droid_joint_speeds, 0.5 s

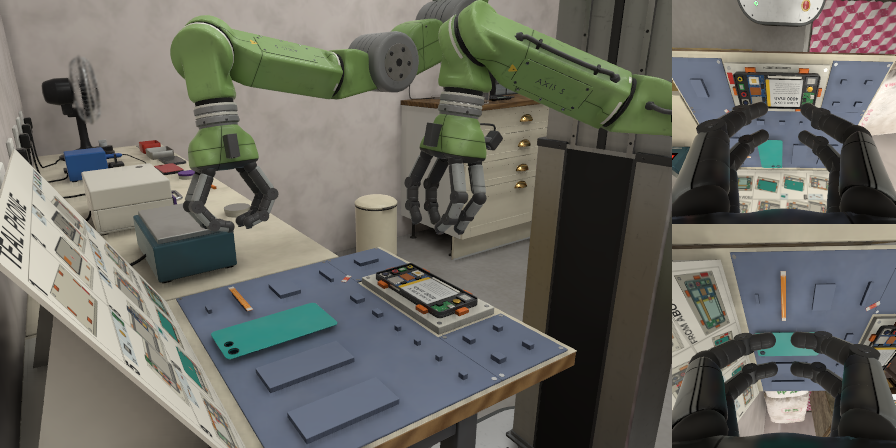R joints -5 16 44 42 147 126 -39, 595 -105 125, 0 20 -98, -100 -2 0, 14, tips 18 -15 130, 18 15 130, -18 14 131, -18 -15 131. L joints -41 -40 54 101 122 134 79, 332 25 127, 21 0 -98, -1 100 0, 36, tips 19 26 147, 18 -26 147, -18 -26 147, -18 26 146. Torso joints 797. Base. Camera 788 562 359, -45 -84 -32, -88 48 -4

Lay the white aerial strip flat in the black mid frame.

[0.00, 0.00, 0.00, 0.00, 0.00, 0.00, 0.00, 0.89, 0.000, 0.000, 0.000, 0.000, 0.000, 0.000, 0.000, 0.000, 0.000, 0.000, 0.000, 0.000, 0.26, 0.11, 0.37, -0.64, -0.08, 0.60, -0.59, 0.58, 0.000, 0.014, 0.000, 0.000, -0.013, 0.000, 0.000, -0.014, 0.000, 0.000, 0.014, 0.000, 0.000, 0.000, 0.000, 0.000]
